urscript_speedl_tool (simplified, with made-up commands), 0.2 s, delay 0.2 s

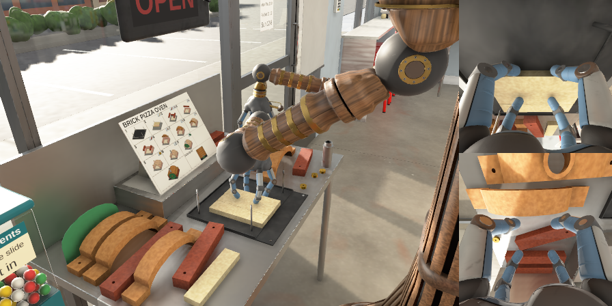R 102 654 1590, -9 99 5, -96 -7 -25, 92, tips 0 -56 179, 56 0 179, 0 56 179, -56 0 179. L 57 751 1188, -13 97 -22, 96 18 23, 90, tips 0 55 179, 55 0 179, 0 -55 179, -55 0 179. Base. Camera 787, -2 43 90, 100 4 0

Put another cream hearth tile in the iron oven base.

right: speedl(in_tool([0.000, 0.000, 0.000, 0.00, 0.00, 0.00]), a=5)
right: rq_move(135)
right: set_thumb([0.000, 0.000, 0.000])
right: set_index([0.000, 0.000, 0.000])
right: set_middle([0.000, 0.000, 0.000])
right: set_ring([0.000, 0.000, 0.000])
left: speedl(in_tool([0.000, 0.000, -0.049, 0.00, 0.00, 0.00]), a=5)
left: rq_move(138)
left: set_thumb([0.000, 0.000, 0.000])
left: set_index([0.000, 0.000, 0.000])
left: set_middle([0.000, 0.000, 0.000])
left: set_ring([0.000, 0.000, 0.000])
set_base([0.000, 0.000, 0.00])
